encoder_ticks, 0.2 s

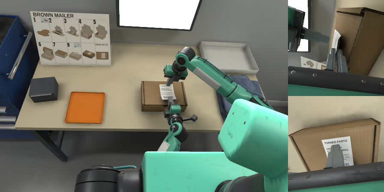R joints 59 15 -62 77 63 -91 51, 652 -19 910, -1 19 -98, 2 -98 -19, 0. L joints -4 -9 -37 103 -64 -46 -37, 560 -21 895, 97 5 -24, -24 -1 -97, 4. Torso joints 702. Base. Camera 36 192 1733, 54 -8 -84, -2 -100 8
2715,2215,1347,2923,2762,1009,2631,0,1999,1944,1629,3225,1325,1521,1622,4,702,0,0,2048

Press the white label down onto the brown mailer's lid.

2707,2216,1337,2916,2758,1026,2626,1,1999,1944,1629,3226,1325,1520,1621,7,701,0,0,2048
